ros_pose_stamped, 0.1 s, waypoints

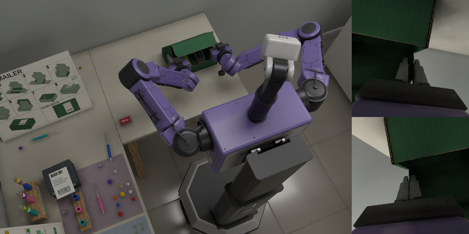R 567 -102 909, 91 0 -41, 1 100 1, 6. L 565 103 908, 91 1 -41, -1 100 -1, 17. Base. Camera -304 433 2321, 37 -15 -91, -37 -93 0
right_pose: {position: {x: 0.5665, y: -0.1021, z: 0.9093}, orientation: {x: 0.007, y: 0.840, z: 0.003, w: 0.542}}
right_gripper: {position: 0.0063}
left_pose: {position: {x: 0.5652, y: 0.1033, z: 0.9075}, orientation: {x: -0.008, y: 0.839, z: -0.002, w: 0.544}}
left_gripper: {position: 0.0166}
base: {forward: 0.0000, left: 0.0000, turn_left: 0.000}

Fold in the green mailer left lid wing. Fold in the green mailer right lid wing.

right_pose: {position: {x: 0.5665, y: -0.1018, z: 0.9099}, orientation: {x: 0.008, y: 0.841, z: 0.001, w: 0.541}}
right_gripper: {position: 0.0000}
left_pose: {position: {x: 0.4957, y: 0.1039, z: 0.9454}, orientation: {x: -0.009, y: 0.841, z: -0.001, w: 0.541}}
left_gripper: {position: 0.0163}
base: {forward: 0.0000, left: -0.0001, turn_left: -0.001}
